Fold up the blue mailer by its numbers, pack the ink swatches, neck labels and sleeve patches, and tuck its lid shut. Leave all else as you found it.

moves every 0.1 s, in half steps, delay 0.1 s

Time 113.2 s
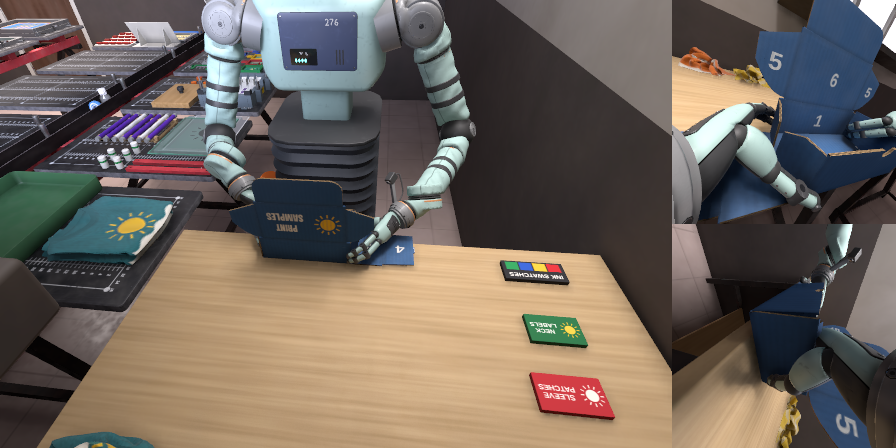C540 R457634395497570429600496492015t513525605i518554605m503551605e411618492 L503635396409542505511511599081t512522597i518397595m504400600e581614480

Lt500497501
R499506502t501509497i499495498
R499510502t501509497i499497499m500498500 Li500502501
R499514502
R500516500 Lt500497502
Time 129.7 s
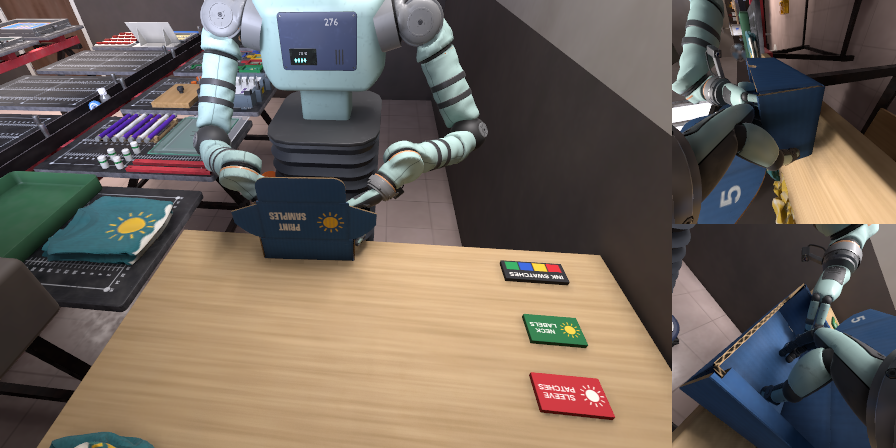C540 R474637397501599486600498492049t513509605i518571606m503571605e415608464 L504632391489570429599504488015t514471603i518443605m504446605e583609467

Lt502478491i499518494m500509497
Rt500499500i502504500
Lt502476490i500519494
Rt500500501 Lt502478491i500517495
Li500514495
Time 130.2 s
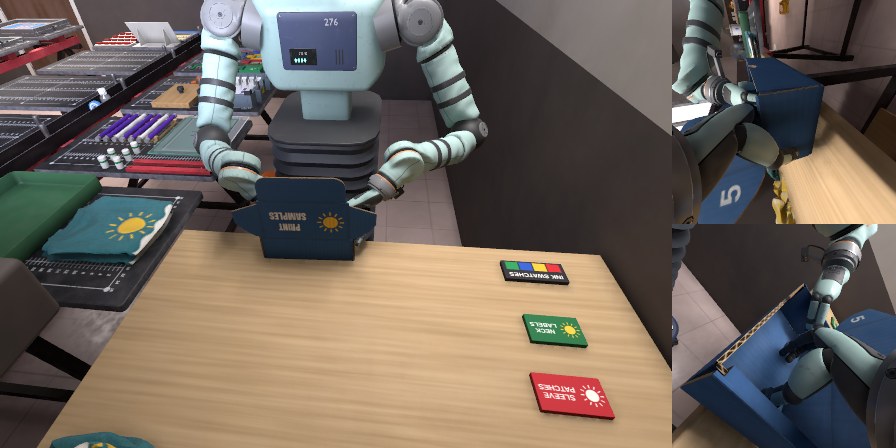C540 R473637397501599486600498492052t513506604i518571606m503571605e415608464 L504632391489570429599503489010t514470603i517447605m503448604e584609467

Rt500501501i502504500 Lt502478489i500512495
Lt503477487i500511495m500506497
Ri502503500 Lt503476487i500512495m500507497
Rt500506500i500498500m500498500 Lt503474486i499515494m500510496
Rt501512499i500493499m500496499 Lt503473485i499516494
Rt501519498i500489499m500494499 Lt503471484i499517493m501511496
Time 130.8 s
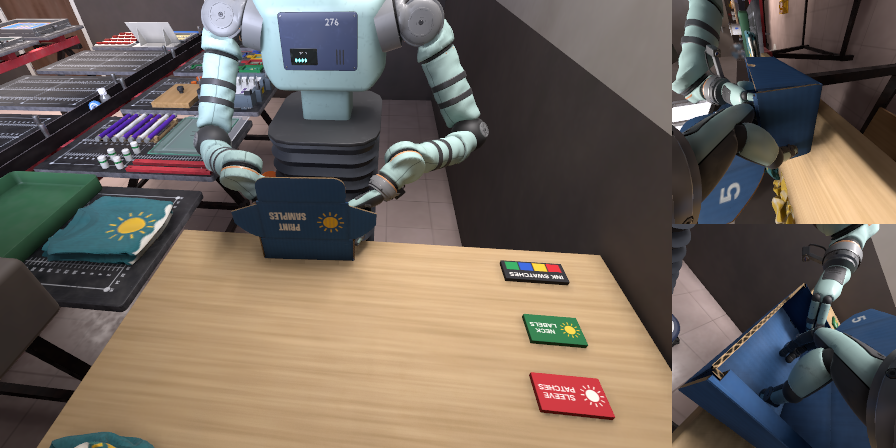C540 R474637397500599486600499492052t512506605i517570605m503570605e415608464 L505632391490570429599503489004t514467603i517451604m503451603e584609467

Rt501517499i500490500m500496500 Lt504470483m501511495
Rt501511499i500493500m501500500
Rt502503500i500496500m500502500
Rt501498500i501498500m500503500
Rt501495501i501499501
R497510500502502514500i501500501m500502501
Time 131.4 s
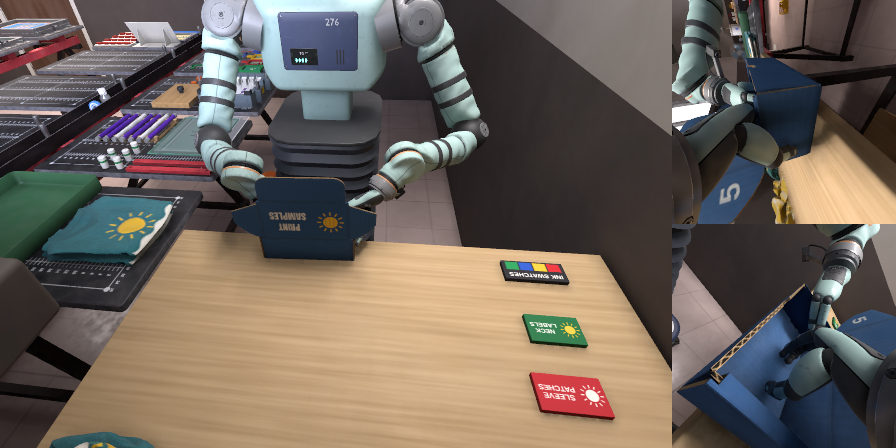C540 R474637398500599486600499493038t512517604i517569605m503567605e415608464 L504632391489570429599503488003t513467603i515451604m502451604e584609467

R499504502503504528500t501494501
R499496502503502525500i501499500m500499500
R497484500
R496450502e498486483
R492414504e490476474 Lt503472484
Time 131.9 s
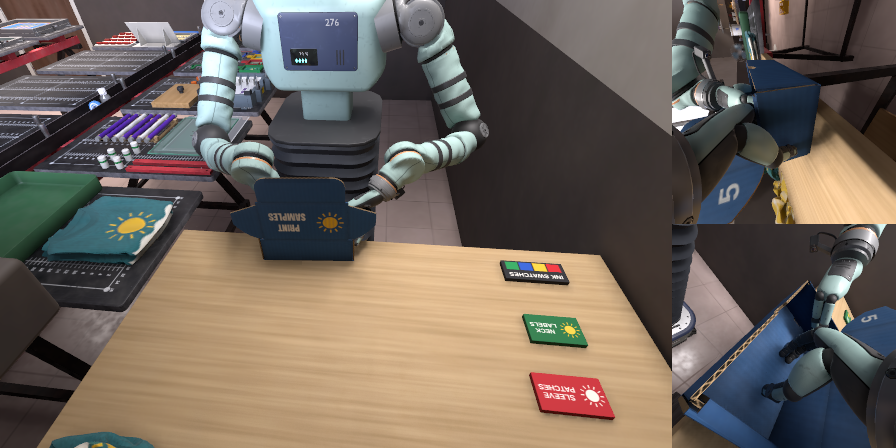C540 R474635397486598488599513491044t513511605i518568605m503568605e416605460 L504632391489570429599504488003t513466603i514451604m502451604e584609467

R469410506498498496500 Lt501479490i503514494m502509496
R441426509499494489500
R417446510501490483500 Lt500481491i502513495
R402462511502486478500e433492526 L499498502i499512495m500509496
R396468511502486476500e437492531
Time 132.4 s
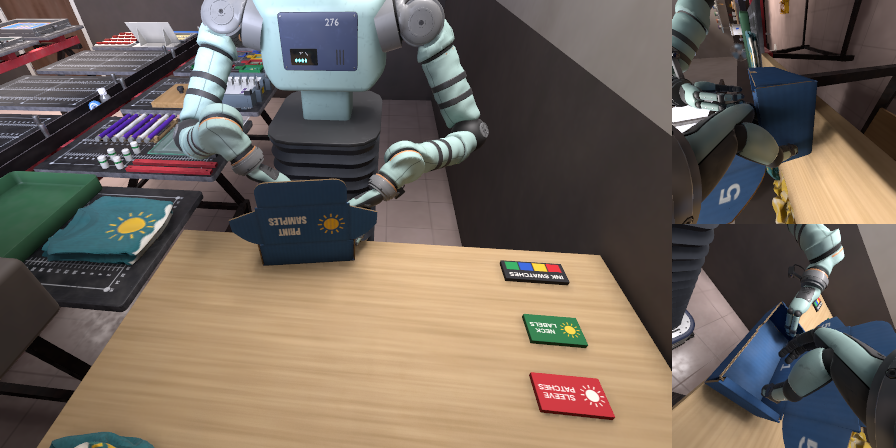C540 R463615399494599486600505495044t513511605i518568605m503568605e405600458 L504632391489570429599504489004t514467603i518450605m504451604e584609467

R398470513502486476500e438488532
R398470513500486477500e442482528
R398470513502486478500e444478525
R414476511502488481500
R438482507500492487500
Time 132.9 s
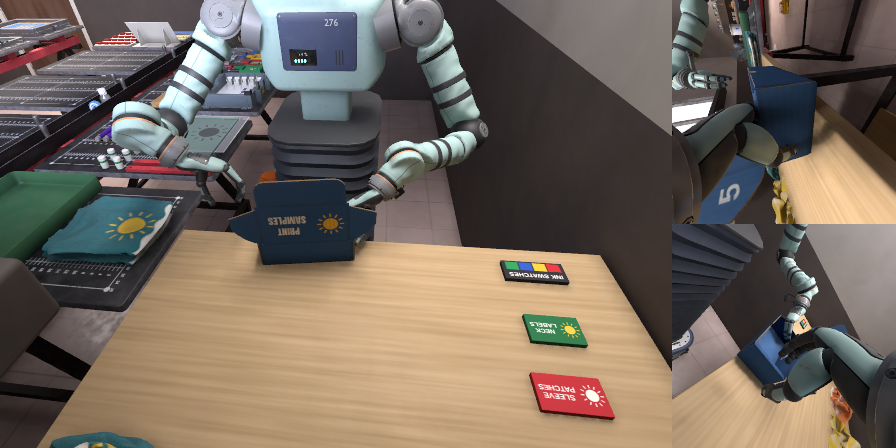C540 R435607401518598488598483509044t513511605i518568605m503568605e388596466 L504632391489570429599503489004t513466603i517450605m503451604e584609467

R465488505501496493500
R488494503
hold
hold
hold
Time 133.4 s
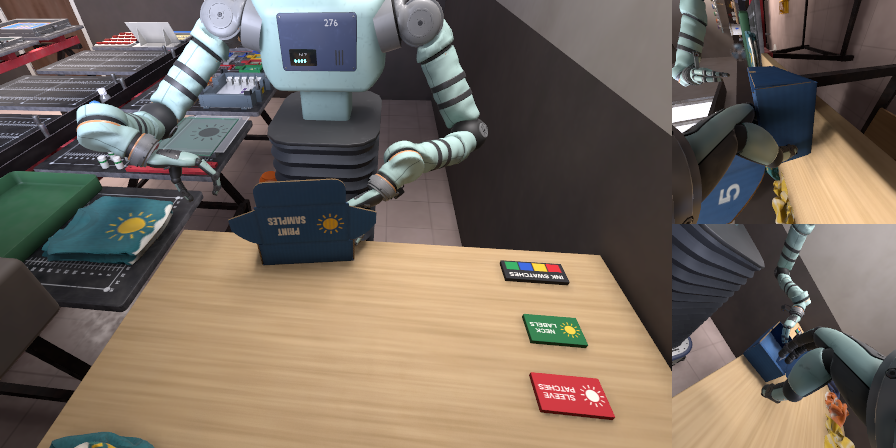C540 R427605402525596489596476513044t513511605i518568605m503568605e383593467 L504632391489570429599503489004t513466603i516450605m503451604e584609467

hold
hold
R503500503 L502496501t499481491m501510495
hold
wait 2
B501502500
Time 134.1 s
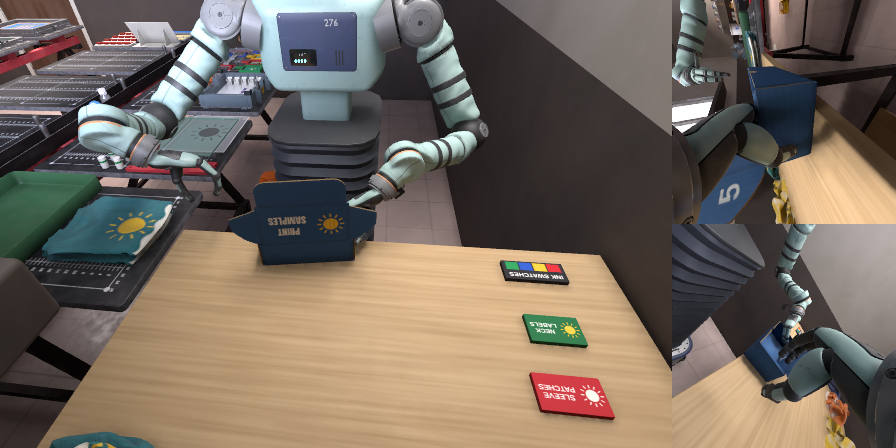C540 R427605402525596489596477513044t513511605i518568605m503568605e383593468 L504632391489570429599503489004t513467603i516450605m504451604e584609467

B507511500
B516524500
B523535500
B527541499
B528541499
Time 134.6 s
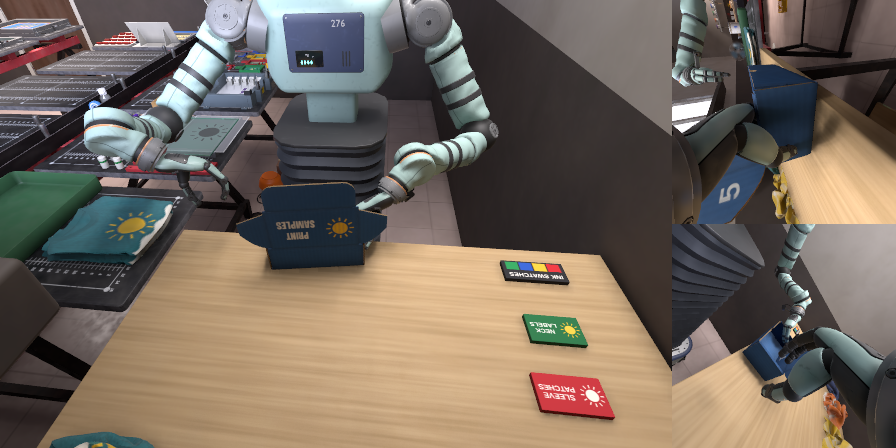C540 R434605396525596489596476513044t513511605i518568605m503568605e392593460 L512631385490569429599503489004t513467603i516450604m504451604e593609460

B524536500
L492494509t500479490i500513495m501511494 B517527500
Lt501476488i500515493m501512493 B509514500
Lt502472484i500518491m500513492
Lt501476487i501515493m499512493
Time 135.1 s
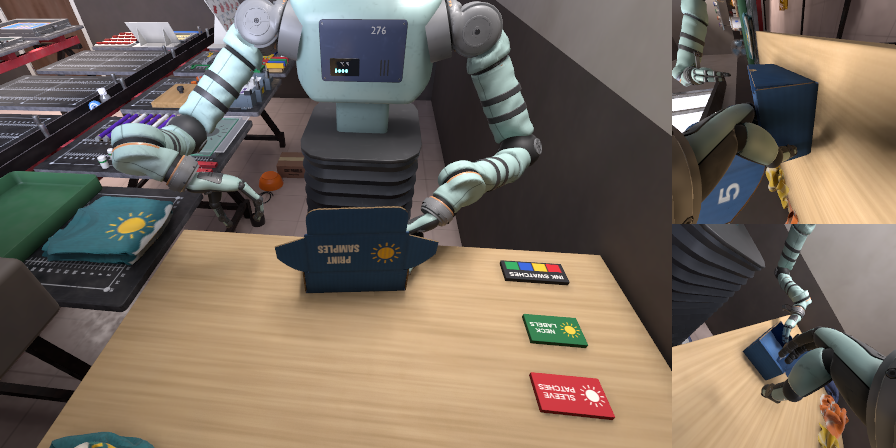C540 R452605381524596490597477512044t513511605i518568605m503568605e407593448 L529632370489570429599504488003t513467603i516450604m505451604e608609447

Lt499481491i499510496m500510495
Lt499479490m501510495
Lt500479491
hold
hold
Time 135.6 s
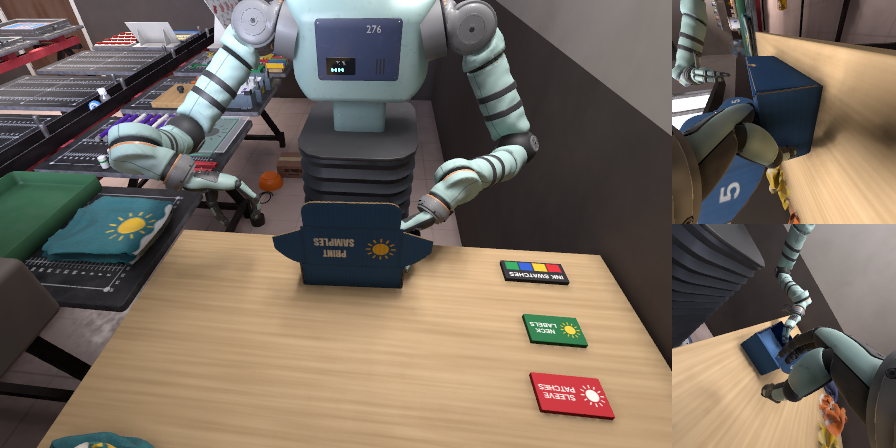C540 R450605382525596489596477513044t513511605i518568605m503568605e407593447 L527632371489570429599503488004t512467603i517451604m503451604e607609447

hold
hold
L500504503
L502514501t500485494i500506498m501509496
L502514501t500488495i500504499m501507496
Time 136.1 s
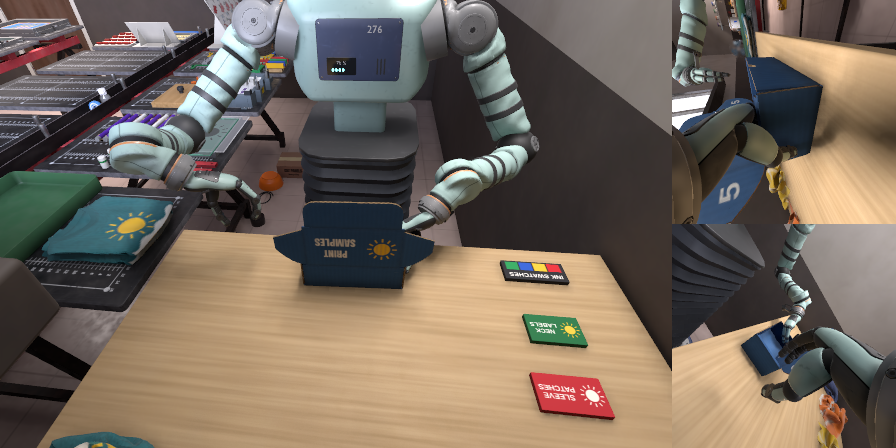C540 R450605382525596489596477512044t513511605i518568605m503568605e407593447 L528632371489570429599503488004t512467604i517451604m503451604e607609447

L503518500t501489496
L501520498
L501520498t504490497m500507497
L501522498t506489496i500506498m500503500
L503524497t506489496i500505498
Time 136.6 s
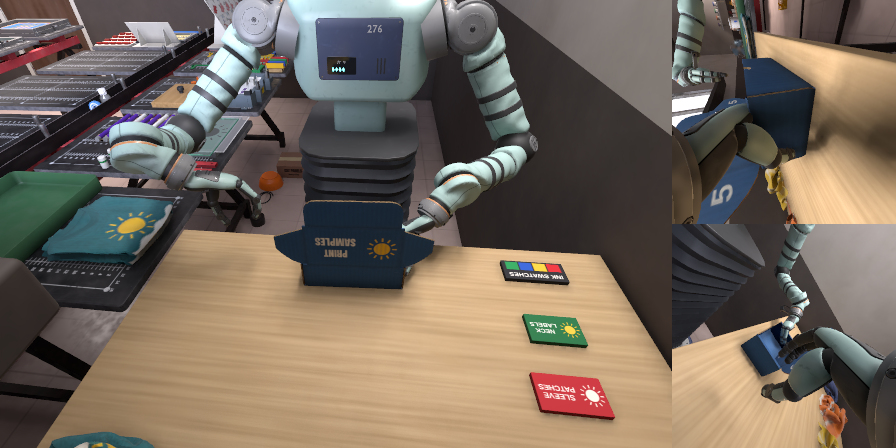C540 R450605382525596489596477513044t513511605i518568605m503568605e407593447 L527634371489570429599504489005t508468603i517451604m504451603e607609447

Lt506490497i500504499m500502500
Li500503499
Lt506491497
hold
L503518497t504493498i500502499m500502500
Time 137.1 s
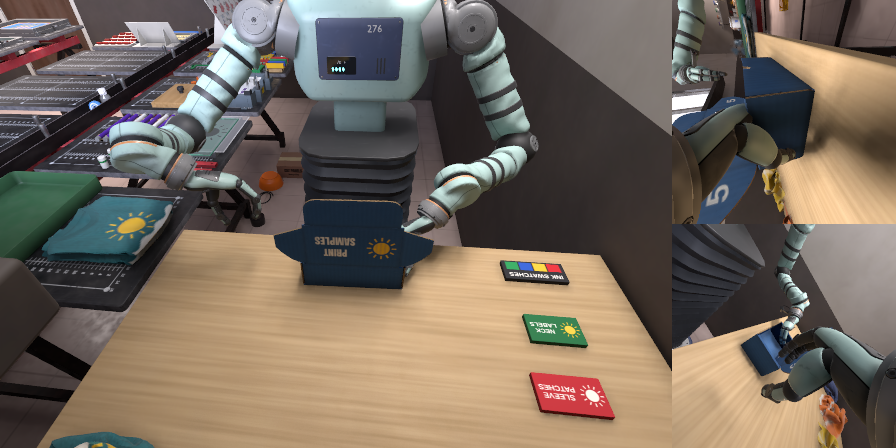C540 R450605382525596489596477513044t513511605i518568605m503568605e407593447 L527635371489571431599504489005t508469603i517451604m504451604e607609447

L503512497t501498500i500501500m500501500
L500504497t499500500i500499500m500499500
Lt500501500i500499500
L501502498t500502500i500498500m500498500
L500492500t500502500i500497500m500497500
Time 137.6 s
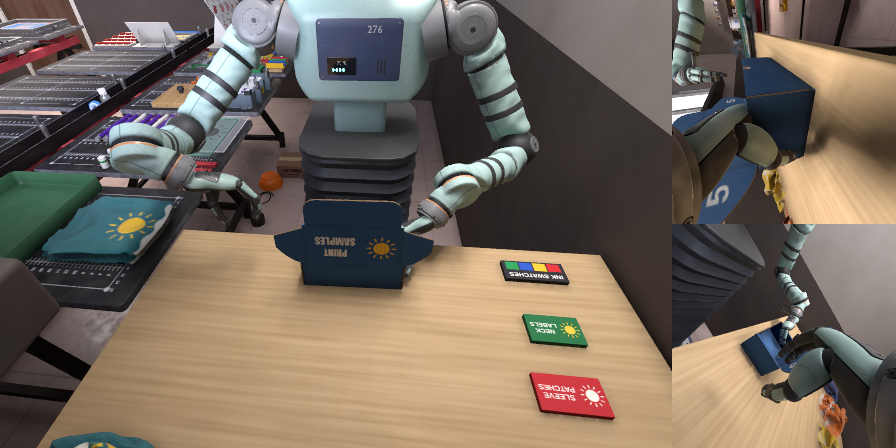C540 R450605382525596489596477513044t513511605i518568605m503568605e407593447 L527635371489571431599504489009t508471604i517450604m504450604e607609447

L499480502496500499500t501507500i500494500m500494500
L498464506506500499500t503508500i500494500m500494500
L501450511517502498500i500495501
L500440513525502497500t503504501m500497501e508474452
L501436511531498497500t502503501i500497501m500497501
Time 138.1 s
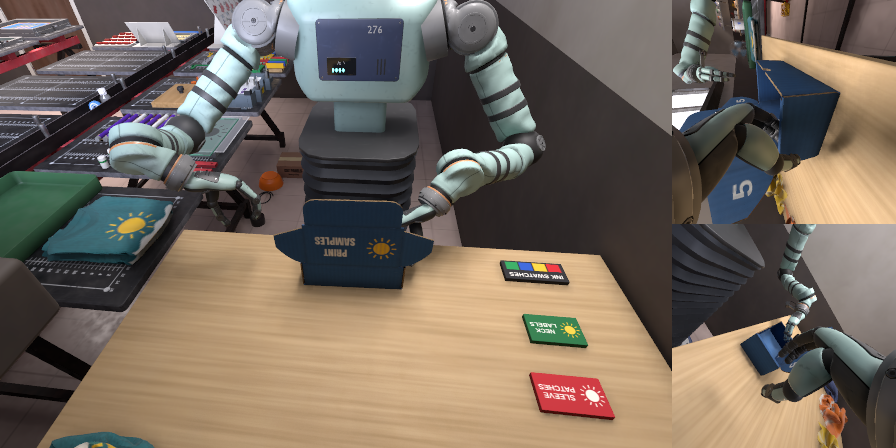C540 R450605382525596489596477512044t513511605i518568605m503568605e407593447 L527626373490577437599504488024t511479604i517442605m504443605e609607443

L511454509530490501500t502508500i500492500m500492500
L523476503526480503500t501513500i500487500m500487500
L526486503523476503500t500516500i500484500m500484500
L526488503523476503500t500518500i500483500m500483500
L526488503523476503500t500518499i500485500m500482500
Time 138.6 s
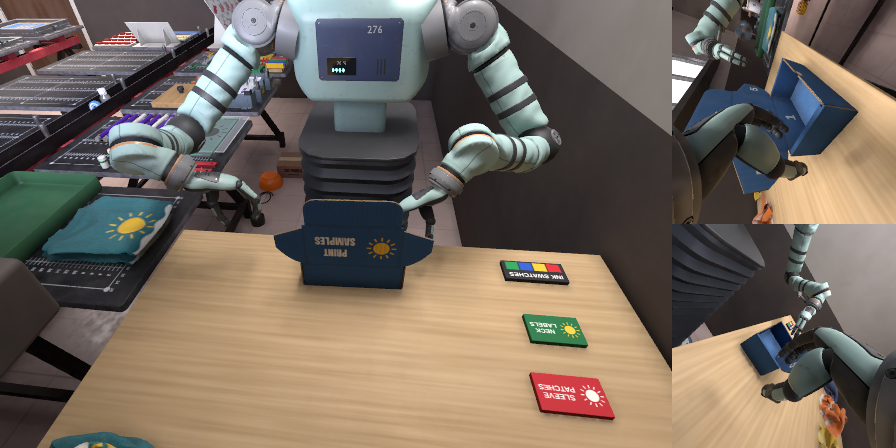C540 R450605382525596489596477513044t513511605i518568605m503568605e407593447 L532618375496590457600507504055t512494605i517427606m504427605e611601435

L529490503523476503500t500514498i500489499m500486500
L529490503523476503500i500493499
L526490503523476503500
L526490503523476503500
L529490503522476502500e511486496
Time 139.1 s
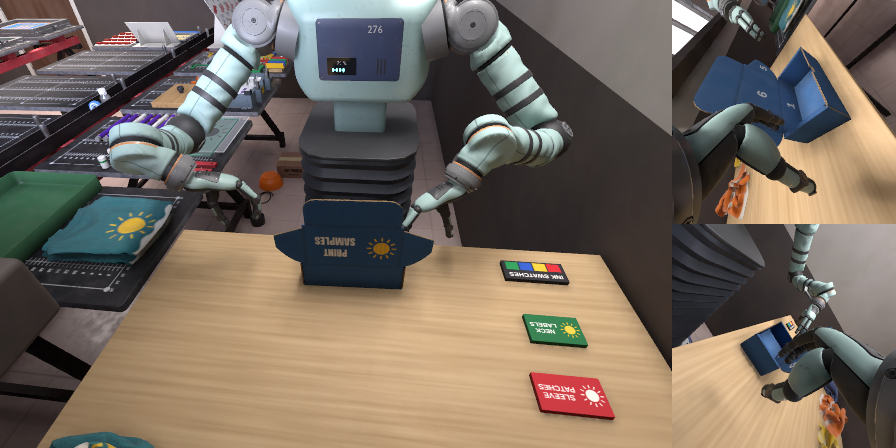C540 R450605382525596489596477513044t513511605i518568605m503568605e407593447 L539616376500598479596506529081t512510603i518412604m504410606e615596433

L529488503522476502500e511486496
L526490503523478503500
L522492502519482502500
L516492503512486502500
L507494503507492501500
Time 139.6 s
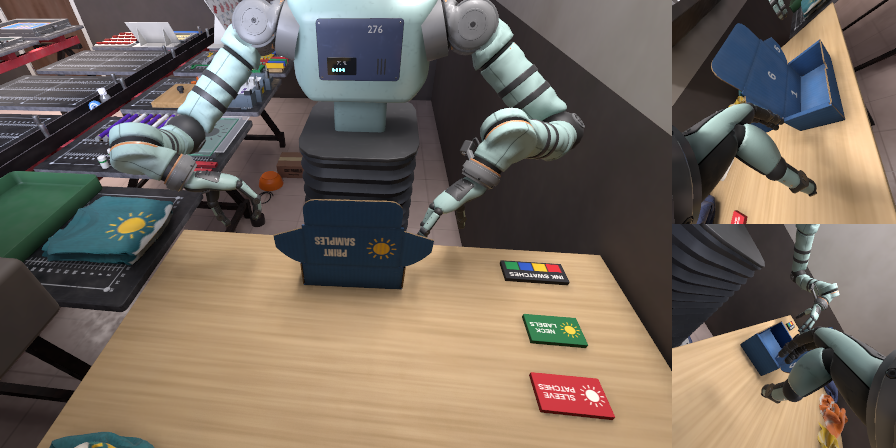C540 R450605382525596489596477513044t513511605i518568605m503568605e407593447 L546614377500600498588501548081t512511603i518411604m504410606e620592432

hold
hold
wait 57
Lm500502500
Li499500500m500516498
Li497500500m500541486
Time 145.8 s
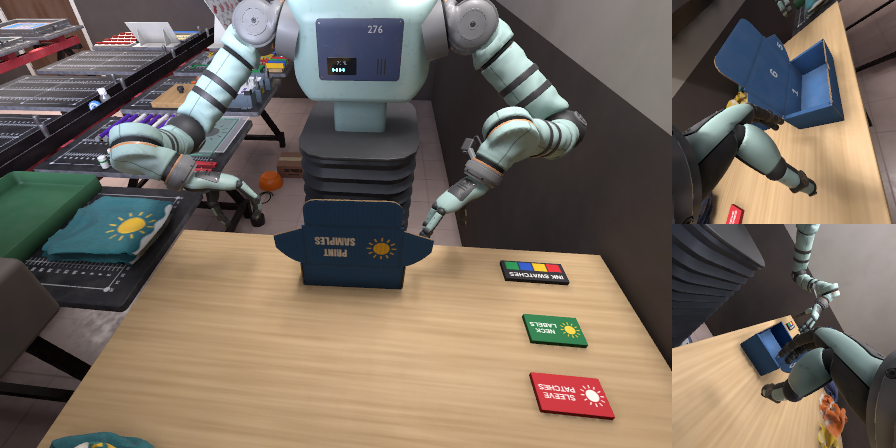C540 R450605382525596489596477513044t513511605i518568605m503568605e407593447 L546614377500600500586500550081t512511603i518411604m504412605e620591432

Li496500499m501548466
Lm502533461
Li498500500
hold
Lm500501496
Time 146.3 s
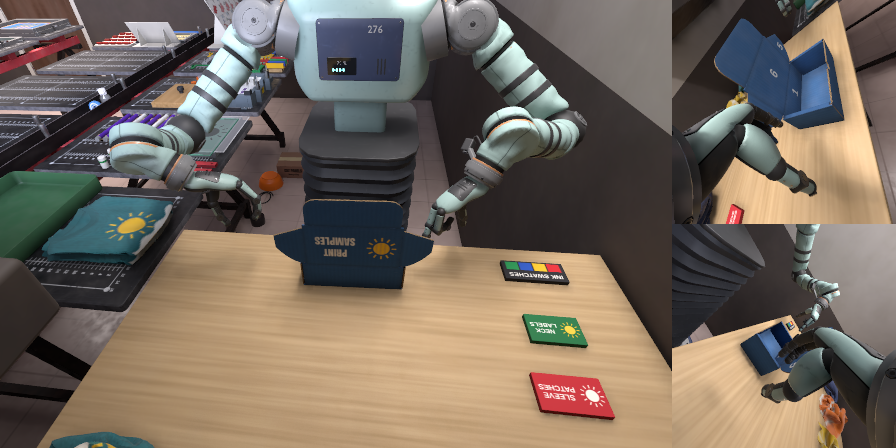C540 R450605382525596489596477513044t513511605i518568605m503568605e407593447 L546614377500600500586500550060t512511603i513413605m505463565e620591432

Lm500500498
hold
Le490514502
Le471538510
Le455552515
Le446554516
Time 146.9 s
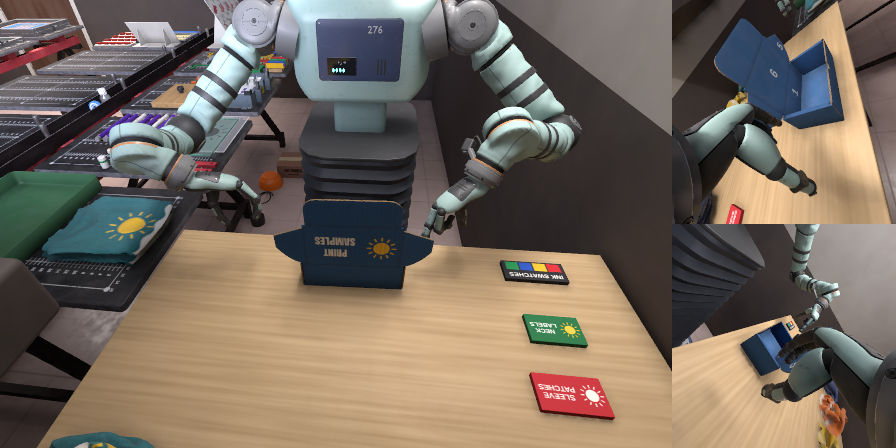C540 R450605382525596489596477513044t513511605i518568605m503568605e407594447 L547614377500600500586500550061t512511603i513411604m505463562e617595433

Le448546514
L502498501
hold
Le493504499
hold
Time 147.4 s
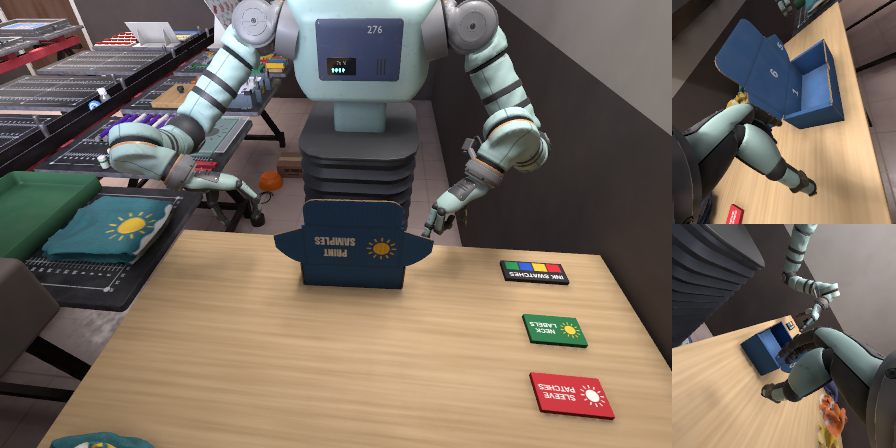C540 R450605382525596489596477513044t513511605i518568605m503568605e407593447 L547614377500600500586500550061t512511603i513411604m505463562e608604436

hold
hold
hold
L528504500500484500500
L557512497500470500500
L568514495498464499500
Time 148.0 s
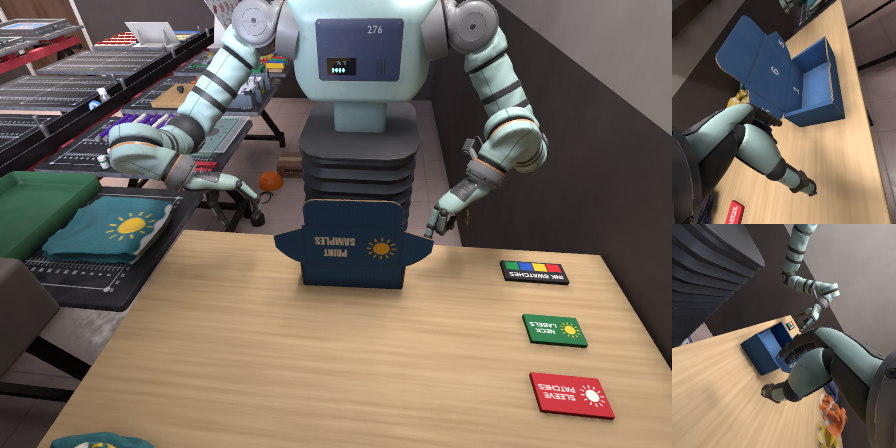C540 R450605382525596489596477513044t513511605i518568605m503568605e407593447 L549614376500600500584500554061t512511603i513411604m505463562e609604438

L571514495498464499500e512510546
L569514494500464500500e506512543
L567514493500464500500t501492502i500503501
L567516493498464499500t501489502i500508502
L567516493498464499500t500494502i500503501
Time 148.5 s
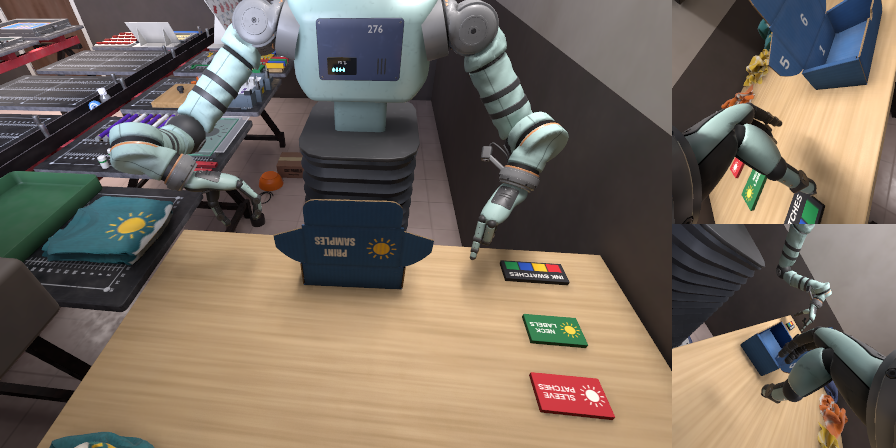C540 R450605382525596489596477513044t513511605i518568605m503568605e407593447 L568619375500600500561500580059t512509603i513412604m505463562e613607450

L569514494498464499500t500491501i500506501m500500499e500508528
L568514495500464500500t500498500i500504500m500501500e497508526
L566516494500464500500m500500501e497506523
L565514493498466499500i499500500m500500501e496506517
L552510496500472497500t500496500i500505500m500500499
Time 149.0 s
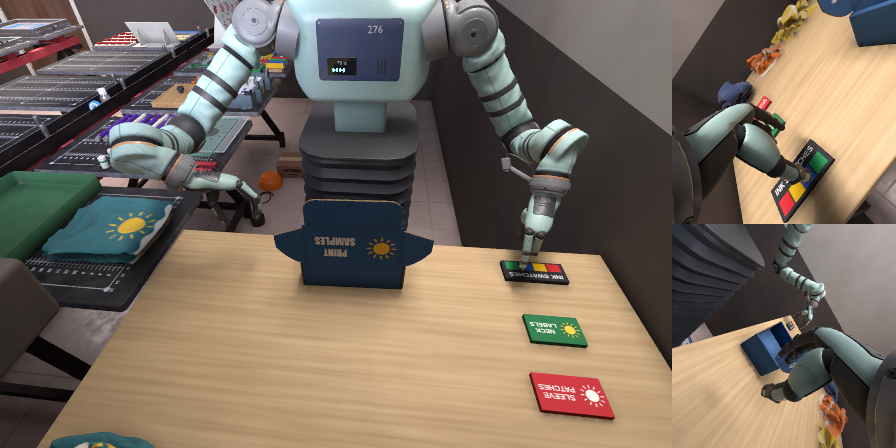C540 R450605382525596489596477513044t513511605i518568605m503568605e407593447 L587624372499600500530500595045t513499605i513421606m505464562e614608459

L535506498500480497500t500501500i500501500m500500499
L518502499500488500500t500497500i500504500m500500499
Lt500502499i500498499m500500501
hold
hold
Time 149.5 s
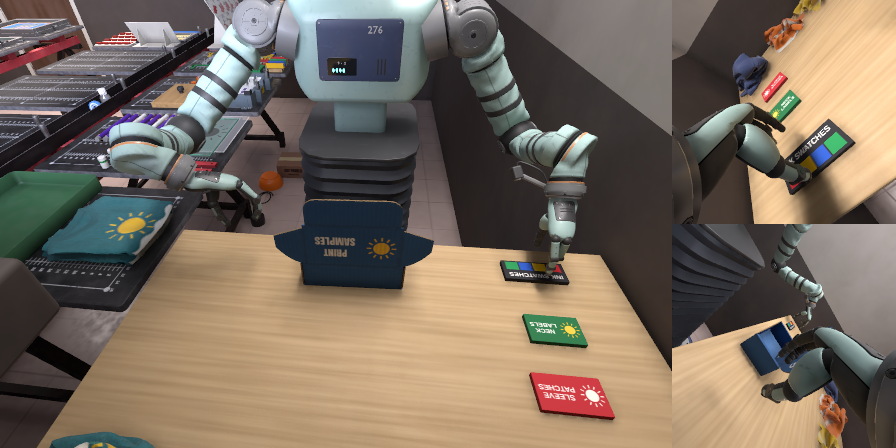C540 R450605382525596489596477513044t513511605i518568605m503568605e407594447 L596626371500600500514500599042t513498605i513424606m505464562e613609461

L501526506i500499500
L501552508498498499500
L499550507
L499536504
L500518503
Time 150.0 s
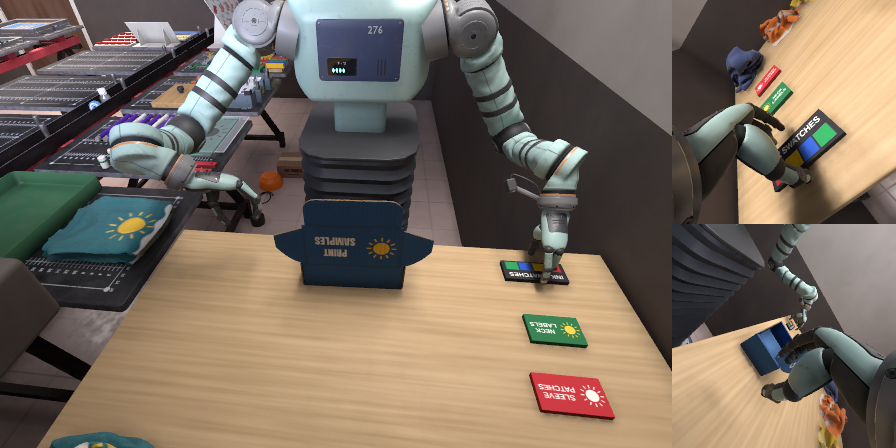C540 R450605382525596489596477513044t513511605i518568605m503568605e407594447 L596635372500600500513500599045t513500604i513421605m505464563e611611465

hold
hold
Lt500496500i500504500
Lt500494500i500506500
L500498500t500494500i500506500
Lt500495500i500506500
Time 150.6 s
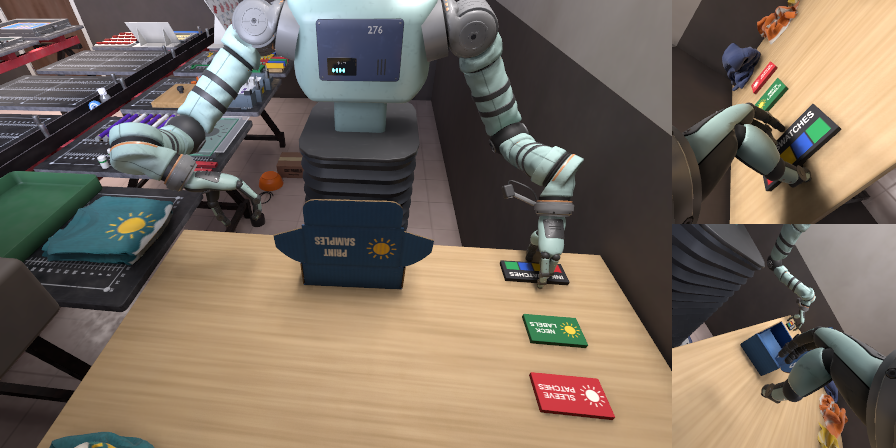C540 R450605382525596489596477513044t513511605i518568605m503568605e407594447 L596638372500600499513501599040t513497604i513425605m505464563e610612466

Lt500495500i500506500
Li500505500
Lt500496500i500505500
Lt500498500i500503500m500500499
Lt500493500i501507500m500500498
Lt500489500i501511499m500500497
L500494503t500488499i501512498m500500497
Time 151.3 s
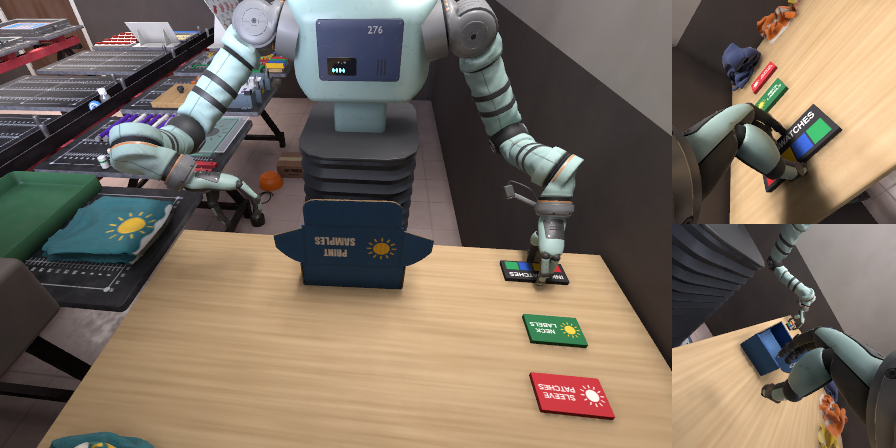C540 R450605382525596489596477513044t513511605i518568605m503568605e407594447 L596638372500600499513501599031t513491604i513432605m505464561e610612466

L500478503t501486499i501513498m500500497
L499460502i501513498m500500497
L490452502
L481452505m500500497e499498482
L478452505e496498479
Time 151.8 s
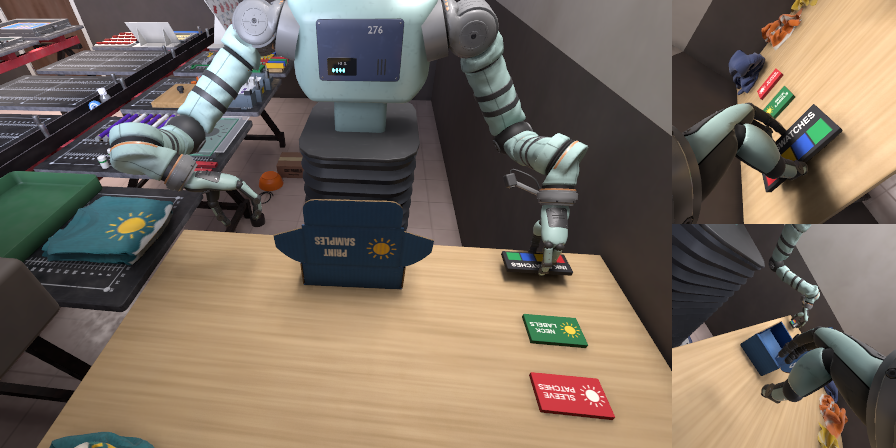C540 R450605382525596489596477513044t513511605i518568605m503568605e407594447 L594630372500600499513501599030t513491605i513433605m505463557e612610464

L479456504
L488472503m500500498
hold
hold
Lm500499499
L493496502
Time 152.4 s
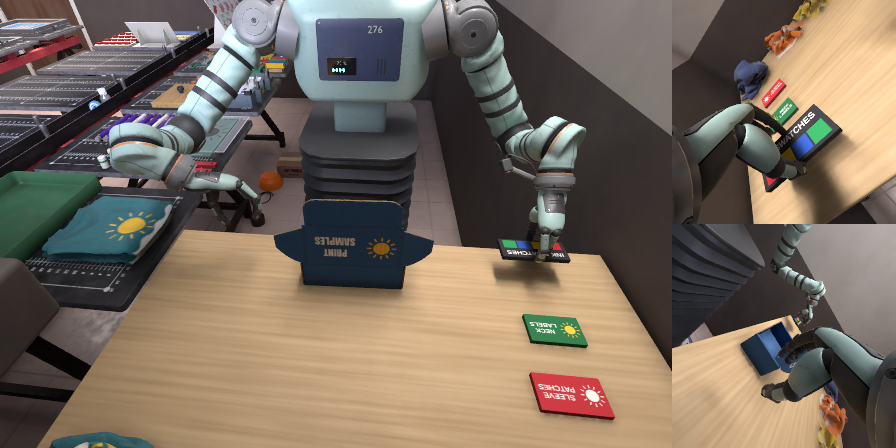C540 R450605382525596489596477513044t513511605i518568605m503568605e407593447 L591623373500600499513501599030t513491605i513433605m505463554e612610460

L454490506500498500500
L414486511
L398484513500498500500
L395484513e438524468
L398484513502498501500
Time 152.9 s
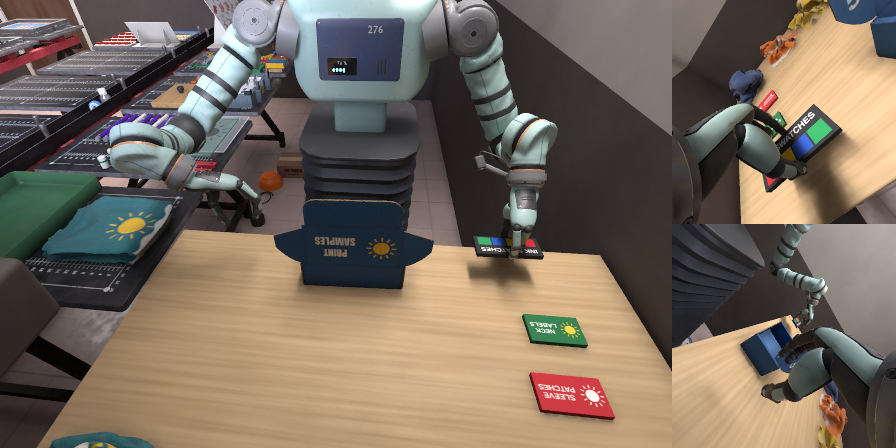C540 R450605382525596489596477513044t513511605i518568605m503568605e407593447 L575621374501600499512500599030t513491605i513433605m505462553e605613456

L398484513
L398486513500498500500
L398488513
L398492513e445500469
L396496511500500503500e465490457
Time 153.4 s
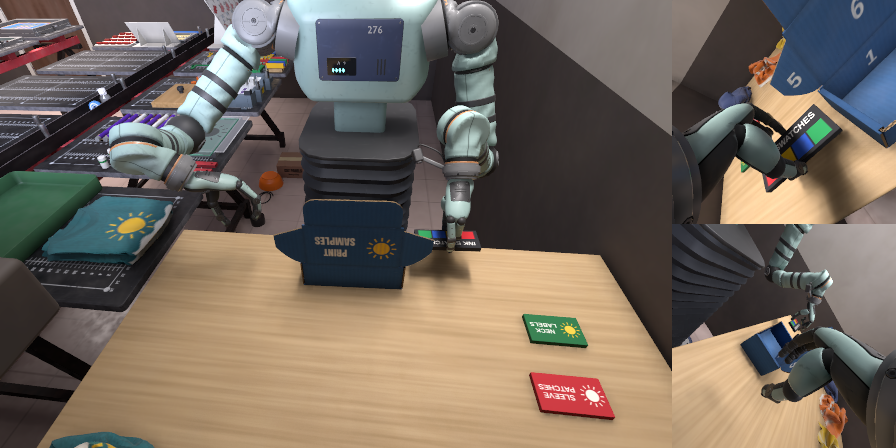C540 R450605382525596489596477513044t513511605i518568605m503568605e407593447 L546618377501600500510500600030t513491605i513433605m505462553e584618448

L397498510e473484447
L398500508e474478440
L398500508e470472435
L403502509e466468437
L421500509e469470449
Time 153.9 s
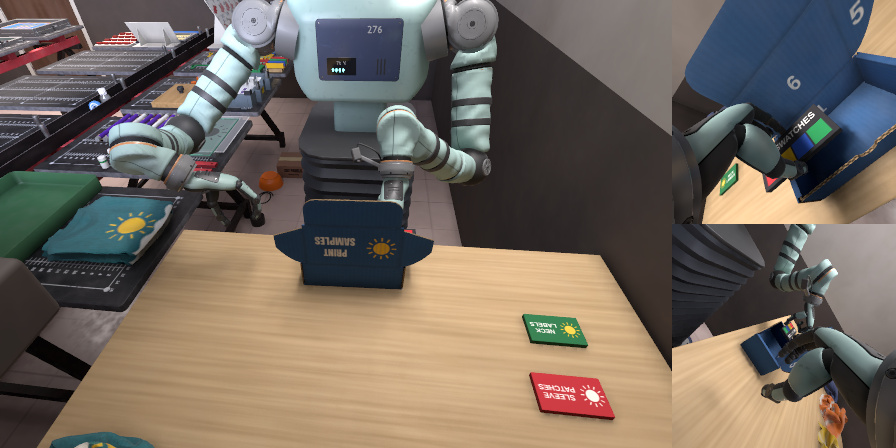C540 R450605382525596489596477513044t513511605i518568605m503568605e407593447 L517618379501600500509500600030t513491605i513433605m505462553e575613433

L444498506e477476461
L473498504e489486478
L496498502
hold
hold
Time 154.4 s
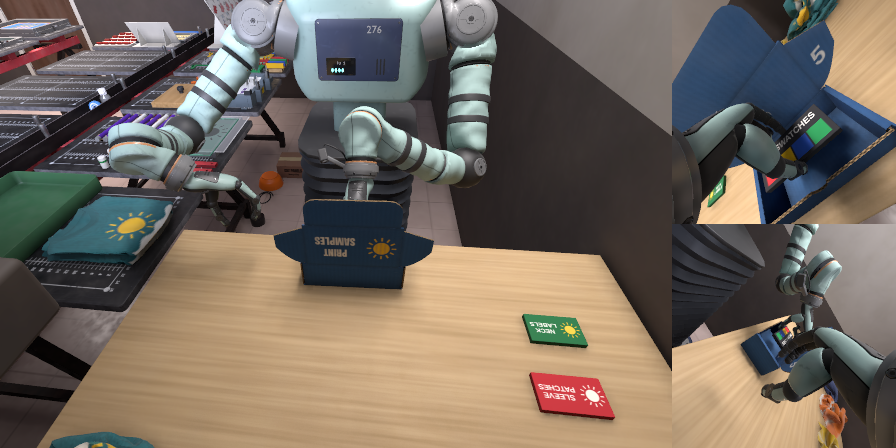C540 R450605382525596489596477513044t513511605i518568605m503568605e407593447 L504618380500600500509500600030t513491605i513433605m505462553e569608425

hold
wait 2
L504498501
hold
hold
L502496501498500499500
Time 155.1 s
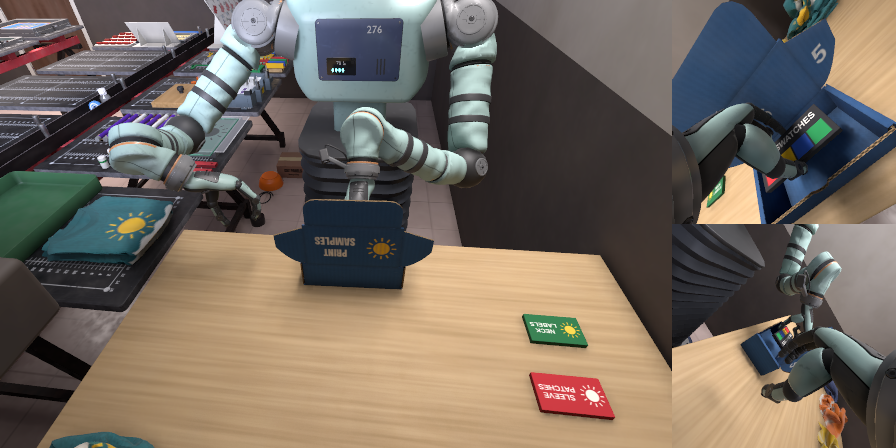C540 R450605382525596489596477513044t513511605i518568605m503568605e407593447 L504619380500600500510500600030t513491605i513433605m505462553e570608425

hold
L502514501
L502546501
L503566500
L503570500e529496495
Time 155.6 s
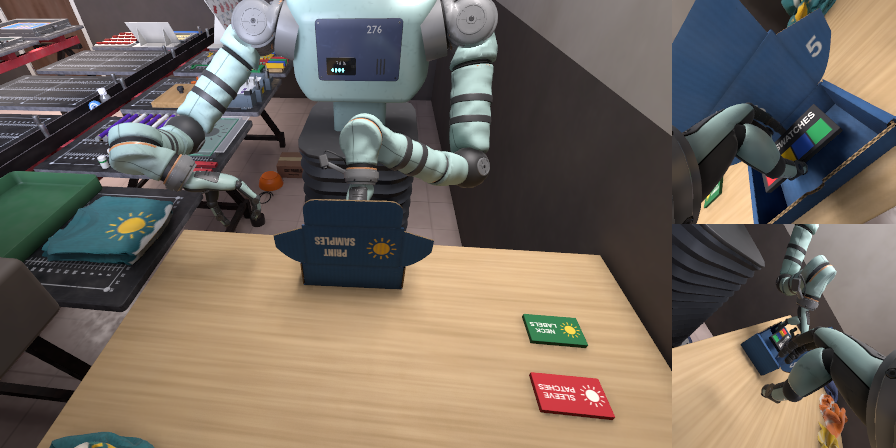C540 R450605382525596489596477513044t513511605i518568605m503568605e407593447 L504624380501600500510500600030t513491605i513433605m505462553e572608425

L503558500e521496496
L502534501e511498499
L503514503t500493500i500506500
Lt500499500i500501500
Lt500501500i500499500
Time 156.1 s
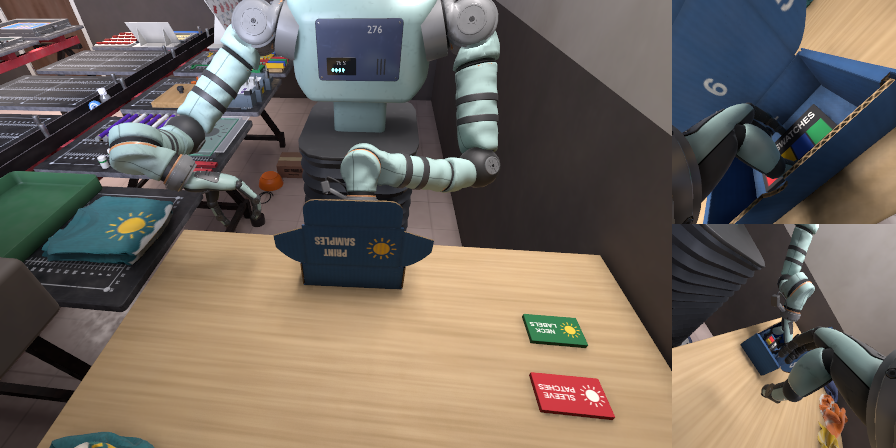C540 R450605382525596489596477513044t513511605i518568605m503568605e407593447 L504637380501600499509501600031t513491605i513433605m505462553e577608425

L502498501t500502500i500499500
Lt500502500i500498500
Lt500503500i500498500
Lt500507500i500494500m500501503
Lm500501506
Lt500506499m500501506
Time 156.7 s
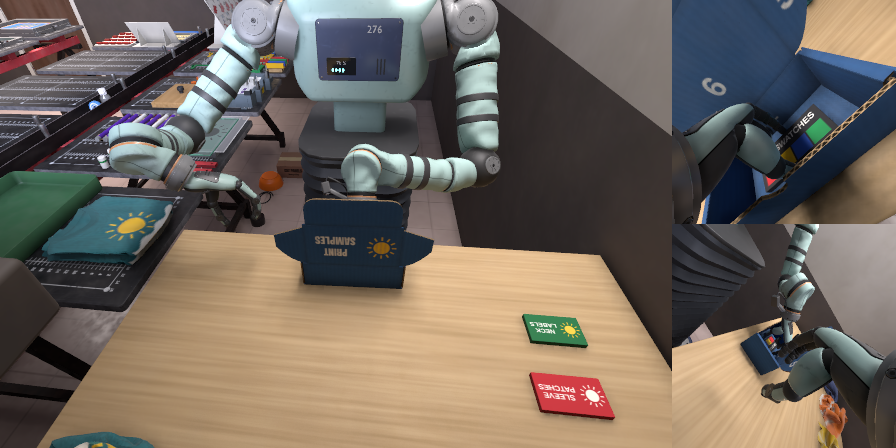C540 R450605382525596489596477513044t513511605i518568605m503568605e407593447 L504637380501600500510500600039t513497605i512427605m505463555e577608425

Lt500500499m500500505
Lt500498500i500499500m500500504
hold
hold
L500454503500498500500
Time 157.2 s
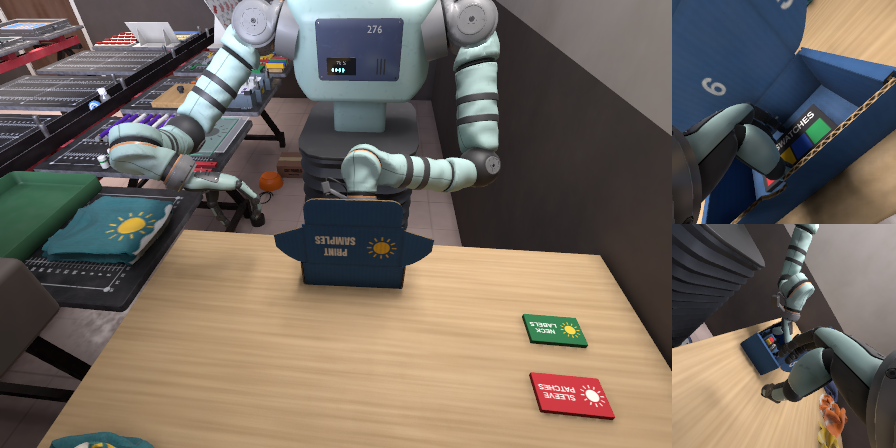C540 R450605382525596489596477513044t513511605i518568605m503568605e407593447 L504637380501600499510500600041t513498604i512425605m505464562e577608425

L503412503
L523410500e487498497
L547426499e510498498
L575456496
L597482494t500503500i500497500
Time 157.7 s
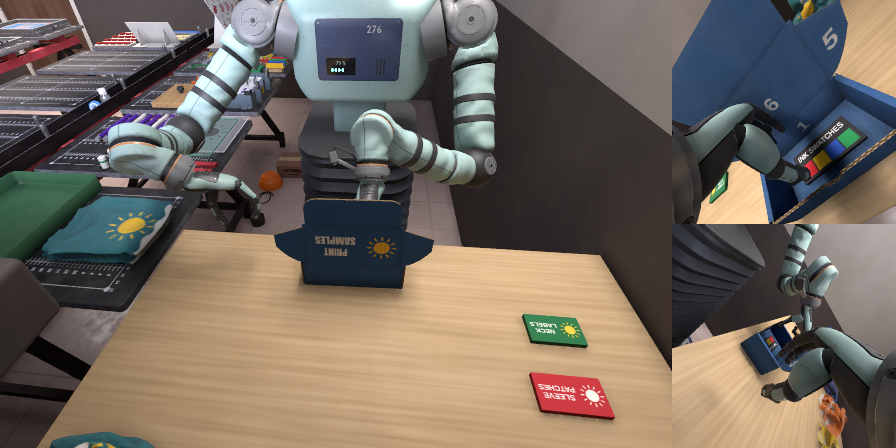C540 R450605382525596489596476513044t513511605i518568605m503568605e407593447 L511618379500600499509500600041t513497605i512425605m505464562e575608425

L606492493t500505500i500494500
L605496494e596486518
L602496495t500503500
L602496492
L601498489
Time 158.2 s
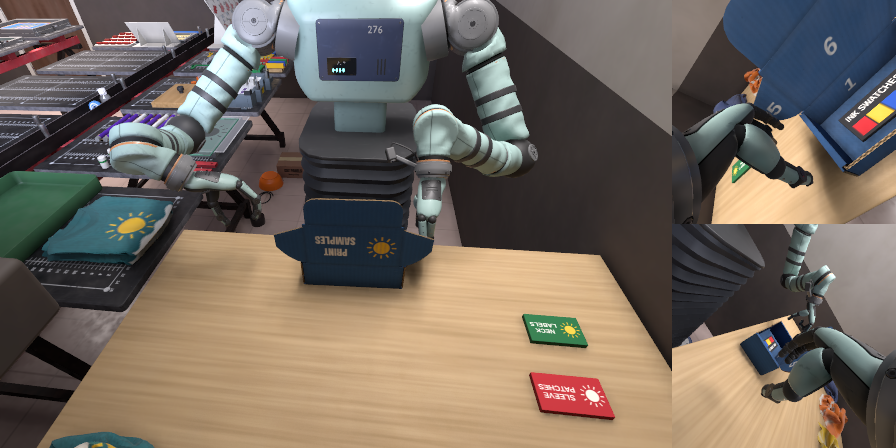C540 R450605382525596489596477513044t513511605i518568605m503568605e407593447 L539617377500600500509500600049t513502605i512419605m505464562e599606431

L597500481
L588504460500502500500
L577510439
L571514431500502500500
L569516430498502499500
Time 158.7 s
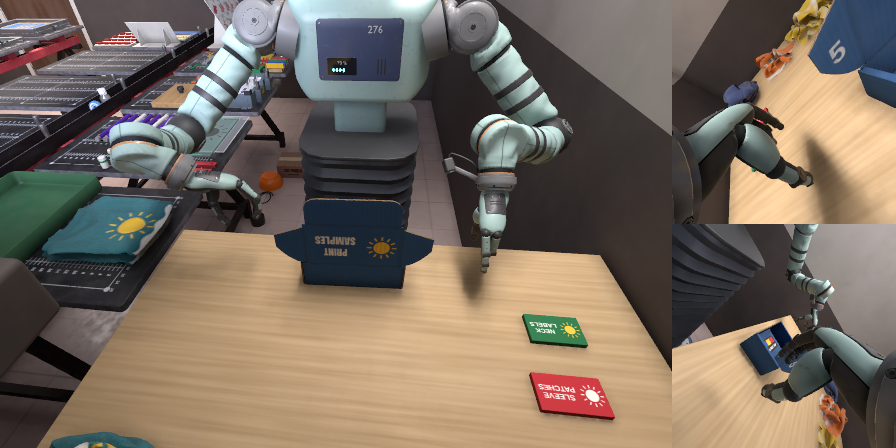C540 R450605382525596489596477512044t513511605i518568605m503568605e407593447 L564619366500600500510500599049t513503605i512418605m505464562e618597438

L568516429498502499500
L568514429498502499500
L569514430498502499500
L567514433
L552510444498502499500
